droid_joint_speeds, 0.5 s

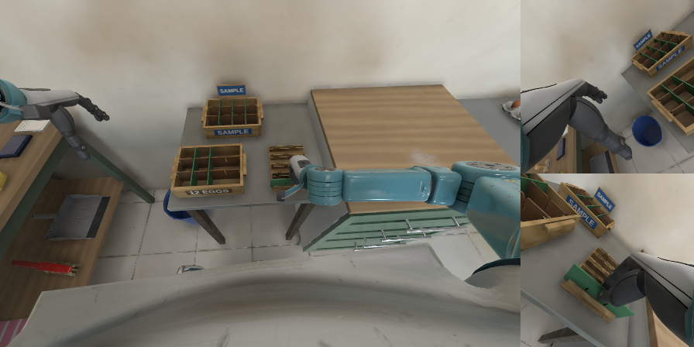R joints 50 44 -86 128 6 -85 89, 395 -150 -6, 8 0 -100, 99 -5 8, 0, tips 15 38 125, 21 51 126, 4 53 125. L joints 41 66 -22 126 58 -87 41, 451 334 203, 0 0 -100, -100 0 0, 96, tips 15 12 123, 21 -106 124, 4 -106 125. Torso joints 364. Camera 117 -8 516, 51 -6 -86, -12 -99 0

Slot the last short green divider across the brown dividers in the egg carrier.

[0.28, 0.10, 0.11, 0.28, 0.37, -0.05, -0.26, 1.00, 0.000, 0.005, -0.002, 0.000, -0.002, -0.001, 0.000, -0.002, -0.002, -0.01, 0.00, 0.00, 0.00, 0.00, 0.01, 0.00, 0.00, 0.000, 0.000, 0.000, 0.000, 0.000, 0.000, 0.000, 0.000, 0.000, 0.002]
